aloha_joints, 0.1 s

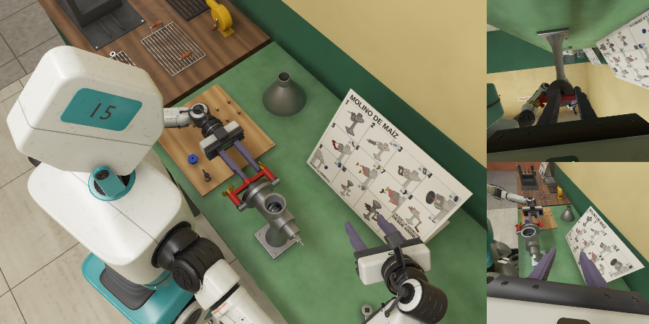R joints -29 71 76 97 -60 104 -41, 341 -467 1156, 49 59 -64, 77 -64 0, 60. L joints 39 26 -61 93 -45 52 95, 360 -120 974, -27 -96 1, 96 -27 -3, 35. Torso joints 362. Base. Camera -42 -536 2096, 33 36 -88, 62 -78 -9
[0.689, 0.457, -1.063, 1.620, -0.790, 0.903, 1.656, 0.28, -0.511, 1.241, 1.327, 1.691, -1.044, 1.818, -0.723, 0.47, 0.362, 0.000, 0.000, 0.000]

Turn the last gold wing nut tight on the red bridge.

[0.742, 0.438, -1.081, 1.576, -0.760, 0.904, 1.766, 0.28, -0.511, 1.242, 1.327, 1.690, -1.044, 1.817, -0.725, 0.47, 0.362, 0.000, 0.000, 0.000]
